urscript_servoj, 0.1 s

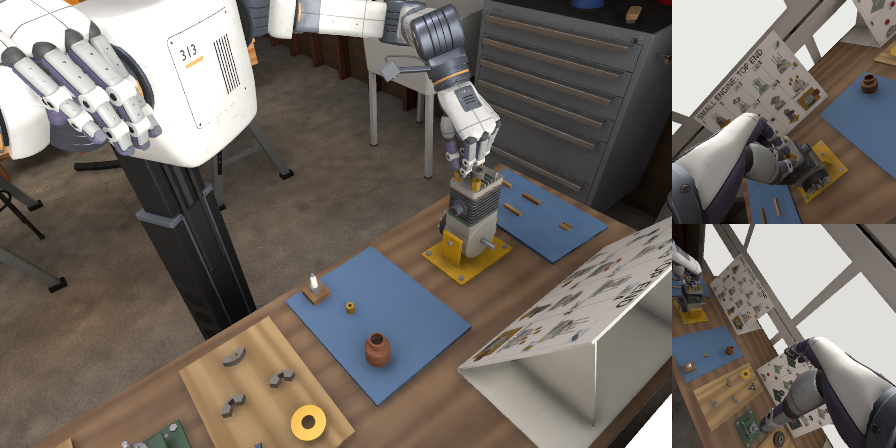R joints 51 117 1 129 -59 86 -145, 292 -344 495, 0 0 -100, 100 0 0, 96, tips 15 -12 123, 21 106 124, 4 106 125, -13 107 122, -28 104 102. L joints 71 36 -68 106 62 -72 27, 558 61 218, -1 2 -100, -77 63 2, 0, tips 15 -36 124, 16 -58 126, 7 -44 69, -10 -40 60, -21 -40 54. Torso joints 802. Base. Camera 659 -577 668, -37 65 -67, 91 41 -10
servoj([0.8915, 2.0422, 0.0240, 2.2518, -1.0374, 1.4974, -2.5332]) # right
rq_move(0) # right
set_thumb([0.015, -0.012, 0.123]) # right
set_index([0.021, 0.106, 0.124]) # right
set_middle([0.004, 0.106, 0.125]) # right
set_ring([-0.013, 0.107, 0.122]) # right
set_little([-0.028, 0.104, 0.102]) # right
servoj([1.2442, 0.6298, -1.1804, 1.8537, 1.0848, -1.2625, 0.4676]) # left
rq_move(254) # left
set_thumb([0.015, -0.036, 0.124]) # left
set_index([0.016, -0.058, 0.126]) # left
set_middle([0.007, -0.044, 0.069]) # left
set_ring([-0.010, -0.040, 0.060]) # left
set_little([-0.021, -0.040, 0.054]) # left
set_torso([0.802])
set_base([0.000, 0.000, 0.0000])

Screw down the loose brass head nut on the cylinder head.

servoj([0.8904, 2.0426, 0.0247, 2.2511, -1.0374, 1.4975, -2.5338]) # right
servoj([1.2363, 0.6421, -1.1565, 1.7689, 1.3079, -1.1828, 0.0552]) # left
rq_move(255) # left
set_thumb([0.018, -0.063, 0.112]) # left
set_index([0.022, -0.029, 0.111]) # left
set_middle([0.007, -0.044, 0.066]) # left
set_ring([-0.010, -0.041, 0.058]) # left
set_little([-0.021, -0.040, 0.053]) # left
set_base([0.000, 0.000, 0.0006])
